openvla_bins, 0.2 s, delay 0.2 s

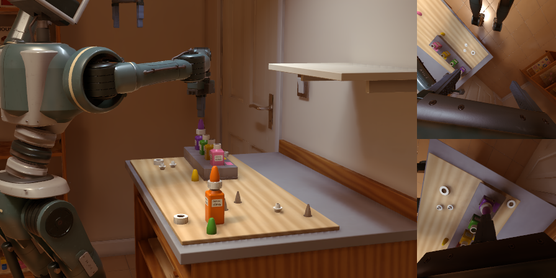R -27 -91 2040, -1 98 18, 57 -15 81, 0. L -279 -398 1949, 0 98 18, -77 -12 63, 110. Base. Camera 1320, 0 -98 -18

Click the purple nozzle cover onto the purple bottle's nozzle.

128 134 129 128 128 128 1 128 128 128 128 128 128 255 128 128 128
